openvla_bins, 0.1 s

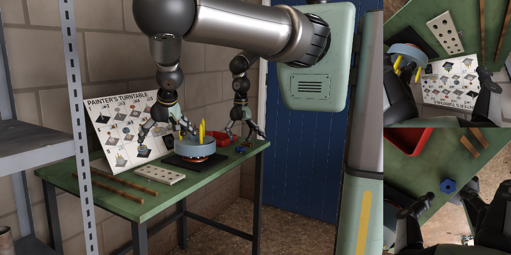R 211 48 1313, 2 97 24, 99 -4 10, 51, tips 0 -35 145, 23 101 131, 0 34 146, -23 103 129. L -95 26 979, -15 71 69, -92 15 -35, 124, tips 0 72 145, 23 -102 129, 0 -70 146, -23 -102 129. Base. Camera 425, -1 -97 -24

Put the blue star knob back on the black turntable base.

128 128 128 128 128 128 105 128 128 128 128 128 128 128 128 128 128 128 128 128 128 128 128 128 128 252 128 128 128 128 128 128 128 128 128 128 128 128 128 128 128
